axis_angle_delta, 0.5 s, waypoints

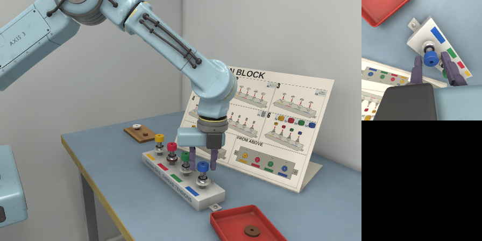R 562 -316 92, -1 0 -100, -85 52 1, 36. Camera 161 -805 427, 51 79 -34, 84 -54 0

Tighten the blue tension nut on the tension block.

position: 0.0 2.0 0.0; rotation: 0.01 0.00 1.00 66.4
